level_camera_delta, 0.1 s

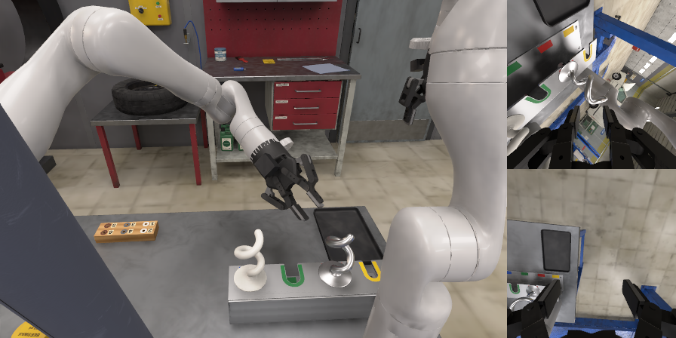R 395 259 650, 0 100 0, 99 0 14, 85. L 103 372 480, 55 43 -72, 65 -76 4, 34. Camera 565, 0 52 86, 100 1 0

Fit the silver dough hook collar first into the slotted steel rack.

R500500500 L486477518500500500500
